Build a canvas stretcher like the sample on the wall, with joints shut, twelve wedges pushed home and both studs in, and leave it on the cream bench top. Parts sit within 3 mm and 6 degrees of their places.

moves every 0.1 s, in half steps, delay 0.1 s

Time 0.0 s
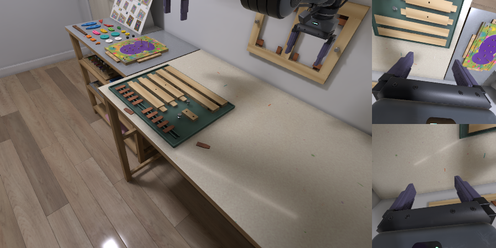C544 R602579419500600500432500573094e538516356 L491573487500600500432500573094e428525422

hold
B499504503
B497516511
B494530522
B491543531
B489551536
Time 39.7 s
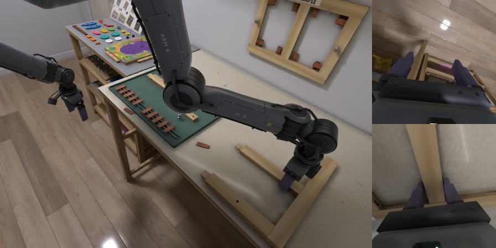C544 R589646340500600500573500569050e503576360 L379677440500600500418500558094e358557380

hold
R502494500
R500488500
R496472502
R489452511
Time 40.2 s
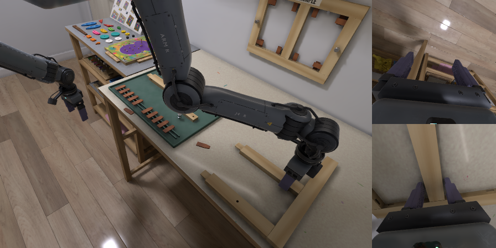C544 R589644340500600500573500569050e503576360 L379676440500600500418500558094e358557380

R475446529
R456454552
R440472568500500500495
R431490577
R427498582
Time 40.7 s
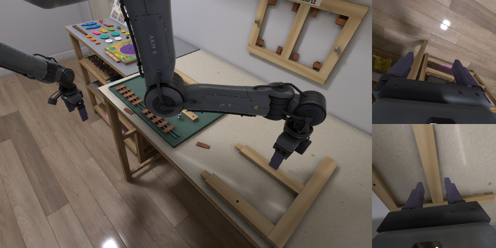C544 R578633352501600500572500569050e491578358 L379676440500600500418500558094e358557380

R428500584
R428502584
R427502582
R429500581
R431500581
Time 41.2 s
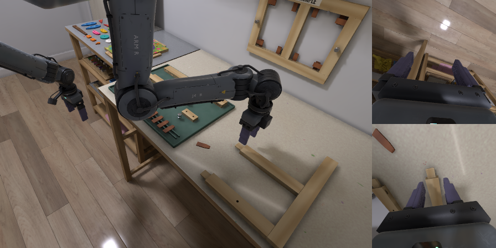C544 R558633375501600500573500569045e473578354 L378676440500600500418500558094e358557380

R431500581
R429500581e484492472
R429500581
R430500583
R432500583
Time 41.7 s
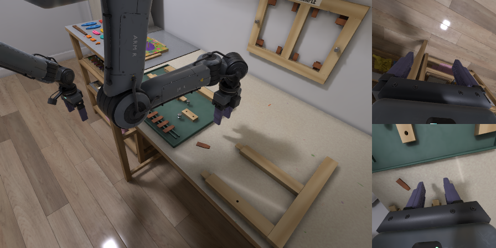C544 R538633398501600500573500569045e468576344 L378676440500600500418500557094e358557380

R432500583
R429500581
R429500581
R431498581
R432498583
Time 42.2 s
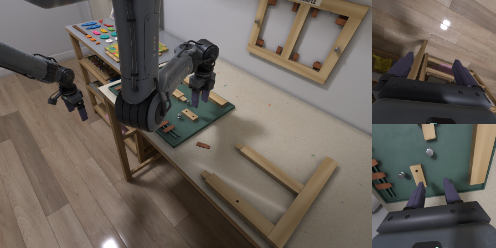C544 R520633419501600500573500569045e479576341 L378676440500600500418500558094e358557380

R432500585
R432500583
R433500579
R438500572
R453498556
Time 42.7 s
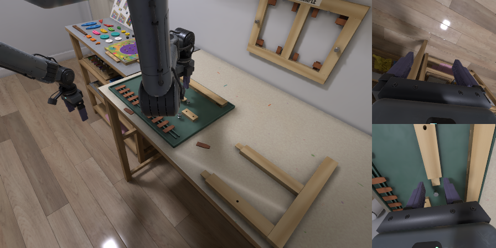C544 R499633443501600500573500569045e488578355 L379676440500600500418500558094e358557380

R472498534
R490500513
R499500504
R500500502
hold
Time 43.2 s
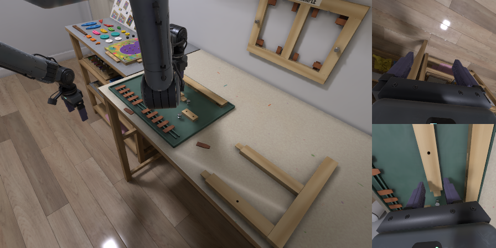C544 R494633450500600500573500569045e488579363 L378676440500600500418500558094e358557380

hold
R500508500
R500522500
R498540500
R498554500
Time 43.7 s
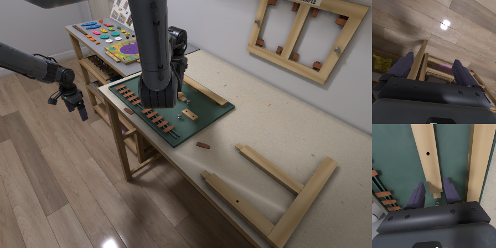C544 R494636450500600500573500569045e486579363 L379676440500600500418500557094e358557380

R500546500
R500526500
R500512500
hold
hold
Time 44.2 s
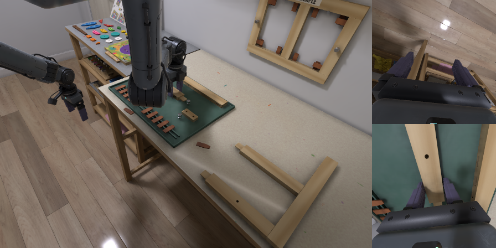C544 R494645450500600500573500569045e479579364 L379676440500600500418500558094e358557380

R500498500500500500483
hold
hold
hold
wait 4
R500492500
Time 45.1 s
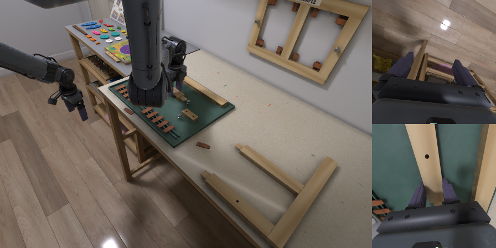C544 R494644450500600500573500569039e479579364 L378676440500600500418500558094e358557380

R502478500
R506458497
R513446492
R538458479
R562476464
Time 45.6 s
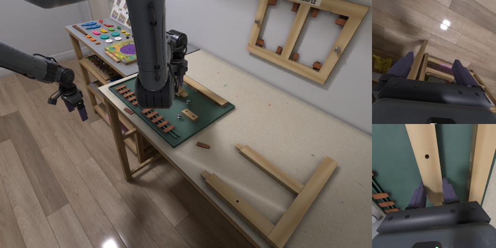C544 R495636449501600500573499569039e485579362 L378676440500600500418500557094e358557380

R579490452
R590498447
R596500444
R596500444
R596500444
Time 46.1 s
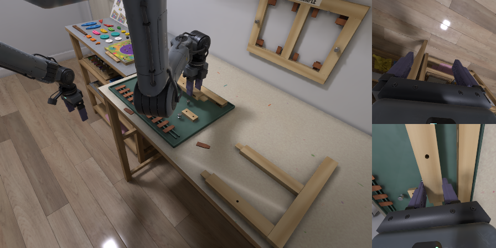C544 R517633436500600500573500569039e485579355 L378676440500600500418500557094e358557380

R596500446
R596500444
R596500444
R596500444
R596500446
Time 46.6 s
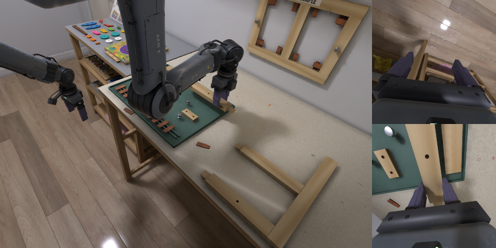C544 R544633420500600500572500569039e483579356 L378676440500600500418500558094e358557380

R596500446
R596498444
R598498444
R598500444
R596498444
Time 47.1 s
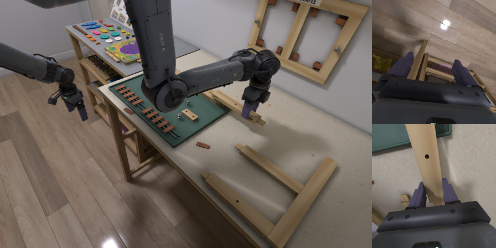C544 R570633404500600500573500569039e491578364 L378676440500600500418500558094e358557380

R596498444
R596498444
R596498444
R596498444
R592500446
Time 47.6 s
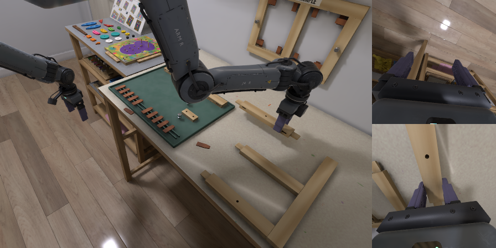C544 R594633390500600500572500569039e510574369 L378676440500600500418500558094e358557380

R577512456
R556524467
R528528482
R509526495
R502516500
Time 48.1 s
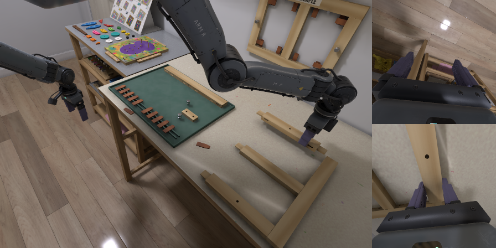C544 R615638377500600500573500569039e527565370 L379677440500600500418500558094e358557380

hold
hold
hold
hold
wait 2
R500508498
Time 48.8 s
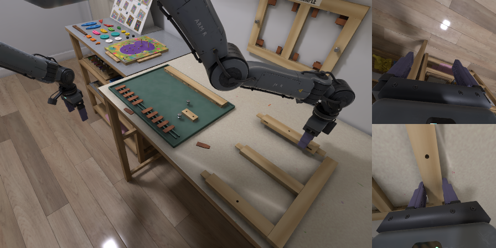C544 R616640377500600500573500569039e528564371 L378676440500600500418500558094e358557380

R498518498
R500528498
R500530500
R502518500
R506506497
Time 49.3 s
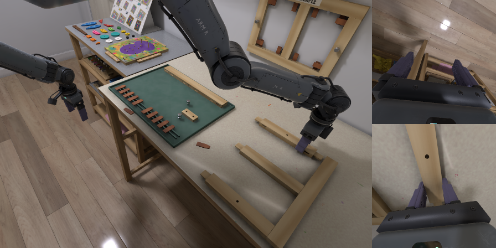C544 R615645377500600500573500569039e529563371 L378676440500600500418500558094e358557380

R509502491
R512502484
R516502480
R516502480
R516502480
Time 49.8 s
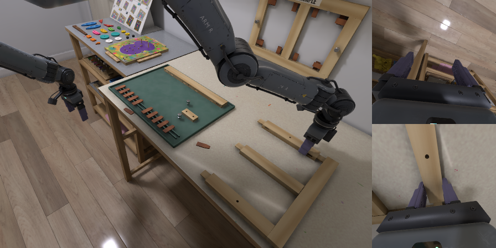C544 R618646374500600500573500569039e533560370 L379677440500600500418500557094e358557380

R514502484
R509502489
R503502494
hold
hold
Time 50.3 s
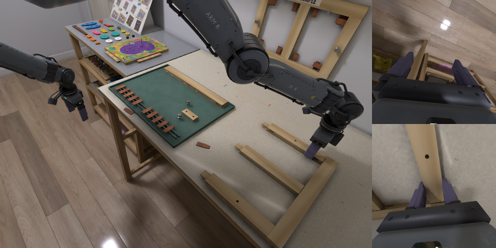C544 R622646371500600500573500569039e538557368 L379677440500600500418500557094e358557380

hold
R500504500500500500511
hold
hold
hold
hold
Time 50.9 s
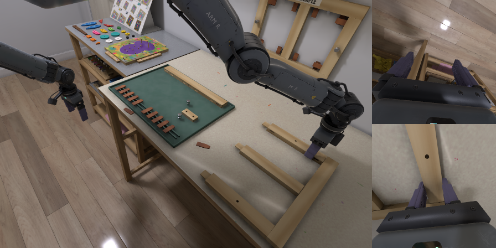C544 R622646371500600500573500569039e538557368 L379677440500600500418500558094e358557380

hold
R502494500
R500488500
R496474502
R491450507
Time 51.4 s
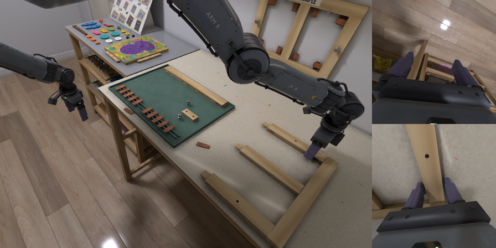C544 R622645370500600500573500569050e537557368 L379676440500600500418500558094e358557380

R475434523
R453432542
R435446558500500502495
R424466570
R419482575
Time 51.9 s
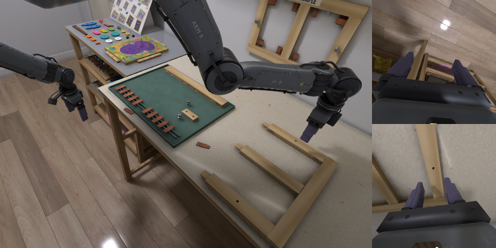C544 R612629379501600500573500569050e523568369 L378676440500600500418500558094e358557380

R417494575
R417500575
R417502575
R418502573
R418502573
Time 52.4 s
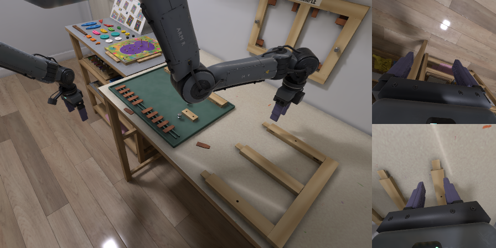C544 R590626400500600500573500569045e506575368 L378676440500600500418500558094e358557380

R419500575e457512495
R419500575
R418500573
R418500573
R418502573
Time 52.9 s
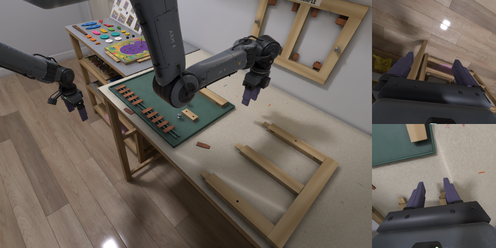C544 R569627418500600500573500569045e496578367 L378676440500600500418500558094e358557380

R419500575
R421500574
R421500574
R419500575
R418500573
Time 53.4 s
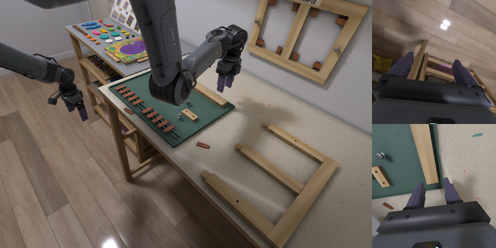C544 R544627441500600500573500569045e494578369 L379676440500600500418500558094e358557380

R422500570
R429498565
R446500549
R467500528
R485500512
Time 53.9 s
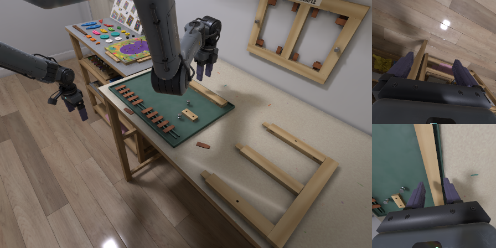C544 R524627459500600500573500569045e493577377 L378676440500600500418500558094e358557380

hold
hold
hold
R500506502
R499514504
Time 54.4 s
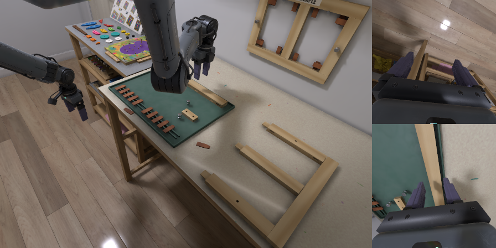C544 R523627461500600500573500569045e493577378 L378676440500600500418500558094e358557380

R498534502
R498552500
R500560498
R500556500
R500538500
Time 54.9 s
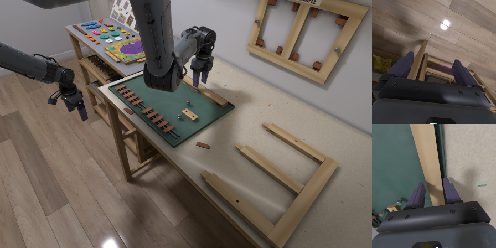C544 R522639461500600500573500569045e488577381 L378676440500600500418500558094e358557380

R500520500
hold
hold
R500500500500500500483
hold
hold
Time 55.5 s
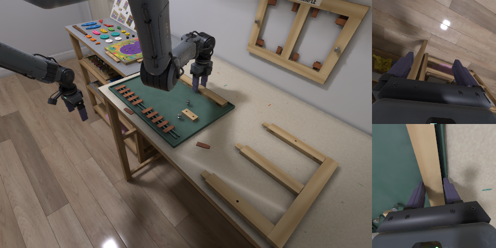C544 R522643461500600500573500569045e485577382 L378676440500600500418500558094e358557380

hold
hold
hold
R500490500
R500476500
R503458496500498500500
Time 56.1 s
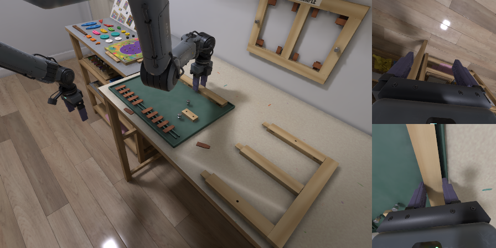C544 R522642461500600500573500569040e486577382 L378676440500600500418500558094e358557380

R508446487500492500500
R519458461500476500500
R530478436500458502500
R540492414500446502500
R547498404500440500500
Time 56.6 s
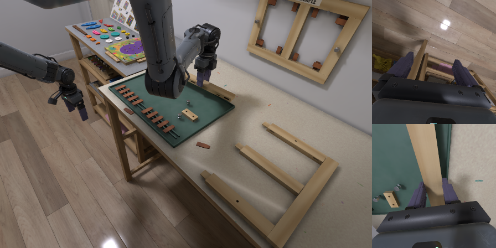C544 R526632453500600500558500581040e489578372 L379676440500600500418500557094e358557380

R550500399500436500500
R548500399500436500500
R548502401500436500500
R548502401498436498500
R548500401498436498500
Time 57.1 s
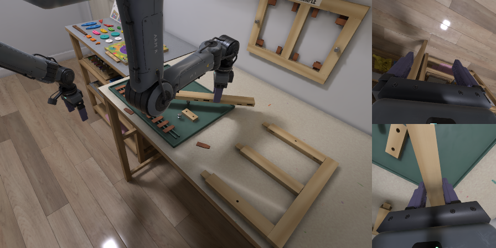C544 R539632425499600501501499600040e479579358 L378676440500600500418500557094e358557380

R548498401500436500500
R548500403500438500500
R547500406498440500500
R539498423498450500500
R528500446500464500500
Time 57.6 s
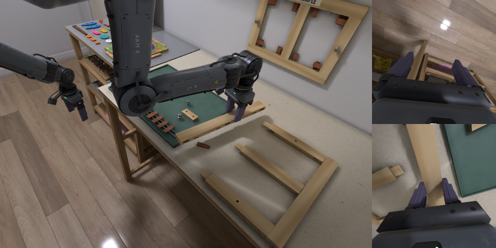C544 R553632398500600500443500582040e471578358 L378676440500600500418500558094e358557380

R515504472500480500500
R507508491
R502506500
hold
hold
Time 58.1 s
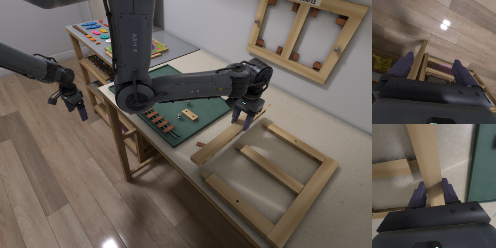C544 R556633390500600500429500570040e471579360 L378676440500600500418500558094e358557380

hold
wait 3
R500504498
R499510494
R497522494
R500534498
